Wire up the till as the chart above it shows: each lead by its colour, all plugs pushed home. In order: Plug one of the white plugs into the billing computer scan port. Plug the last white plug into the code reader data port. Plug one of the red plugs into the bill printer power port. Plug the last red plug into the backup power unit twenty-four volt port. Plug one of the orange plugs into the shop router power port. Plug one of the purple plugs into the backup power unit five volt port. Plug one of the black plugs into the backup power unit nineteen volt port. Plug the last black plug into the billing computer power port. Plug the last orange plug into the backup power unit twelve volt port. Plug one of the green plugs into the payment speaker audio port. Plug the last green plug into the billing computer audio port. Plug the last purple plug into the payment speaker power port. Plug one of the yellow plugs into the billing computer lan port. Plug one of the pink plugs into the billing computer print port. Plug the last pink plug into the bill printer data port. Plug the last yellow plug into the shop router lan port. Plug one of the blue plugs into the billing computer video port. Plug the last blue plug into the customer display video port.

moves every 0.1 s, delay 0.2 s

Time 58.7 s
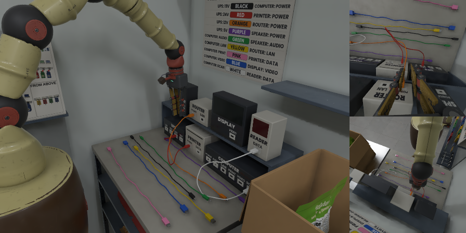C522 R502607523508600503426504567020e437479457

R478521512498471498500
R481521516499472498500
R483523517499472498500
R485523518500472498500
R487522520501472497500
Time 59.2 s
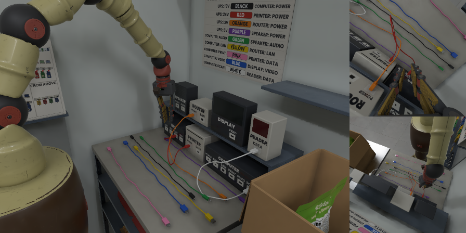C522 R492617530510599504404509526020e434481462

R490522520501472497500
R494522521501471497500
R498522522501472498500
R504522521502474498500
R507522519502477498500
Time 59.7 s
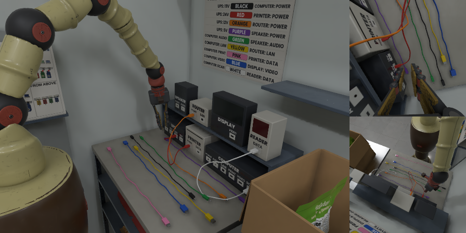C522 R487632543511599510406514469020e435491472

R507520515502484498500
R504516510502492498500
R501510505
R499504502
R499501499
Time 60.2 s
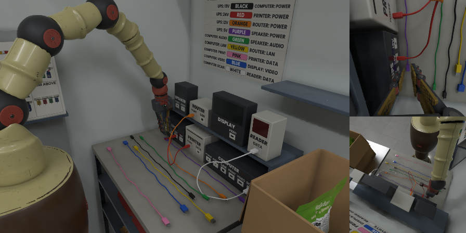C522 R489642551511598515417517447020e439501478

hold
hold
hold
R501507500
R503516501500500501500
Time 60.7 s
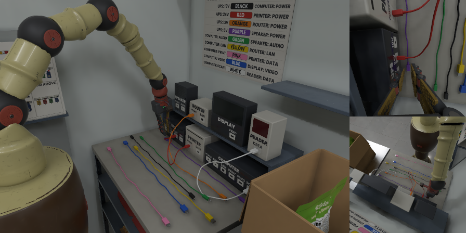C522 R489643551511598515417518447020e439501478

R503520500
R503517500500501500500
R501513499
R499508498
R498504497499500502500
